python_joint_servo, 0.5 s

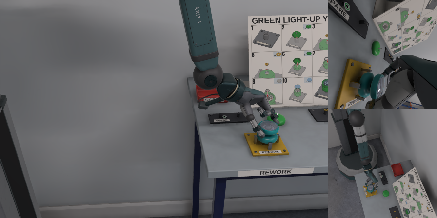R joints 5 97 71 -42 -57, 675 -73 64, 42 -54 -73, 80 60 1, 43, tips 16 6 125, 15 85 126, 7 43 65. Torso joints 938. Camera 263 -808 627, 14 83 -53, 98 -17 -2
arm.servo_j([0.086, 1.692, 1.232, -0.740, -0.991])
arm.gripper.move(0.043)
arm.move_thumb(0.016, 0.006, 0.125)
arm.move_index(0.015, 0.085, 0.126)
arm.move_middle(0.007, 0.043, 0.065)
torso.move(0.938)

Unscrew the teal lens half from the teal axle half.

arm.servo_j([0.132, 1.617, 1.142, -0.285, -0.227])
arm.gripper.move(0.044)
arm.move_thumb(0.016, 0.007, 0.125)
arm.move_index(0.015, 0.088, 0.126)
arm.move_middle(0.007, 0.043, 0.074)
